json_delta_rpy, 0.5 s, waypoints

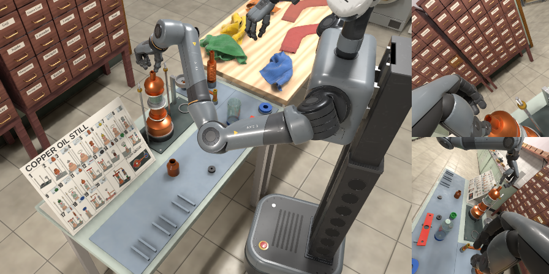R 365 -296 1119, 0 0 -100, 67 74 0, 9, tips 17 34 123, 25 60 124, 6 59 125, -13 40 67. L 669 33 1132, 3 -2 -100, -96 29 -3, 22, tips 17 -28 124, 25 -66 124, 6 -65 125, -13 -40 66. Base. Camera 141 992 1956, 22 -63 -74, -95 -32 0

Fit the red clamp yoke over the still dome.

{"right": {"position": {"x": -0.1, "y": 0.3, "z": 0.1}, "thumb": {"thumb_x": 0.0, "thumb_y": -0.7, "thumb_z": 0.0}, "index": {"index_x": -0.1, "index_y": 0.8, "index_z": 0.5}, "middle": {"middle_x": 0.0, "middle_y": -0.1, "middle_z": 0.0}, "ring": {"ring_x": -0.3, "ring_y": 0.3, "ring_z": -1.5}}, "left": {"position": {"x": -33.1, "y": 28.6, "z": 16.2}, "grip": 0.41, "thumb": {"thumb_x": 0.0, "thumb_y": 9.3, "thumb_z": 0.0}, "index": {"index_x": 1.0, "index_y": -9.3, "index_z": 0.0}, "middle": {"middle_x": 0.0, "middle_y": -10.5, "middle_z": 0.0}, "ring": {"ring_x": -0.3, "ring_y": -0.6, "ring_z": -0.8}}, "base": {"forward": 0.1, "left": 0.0, "turn_left": 0.0}}
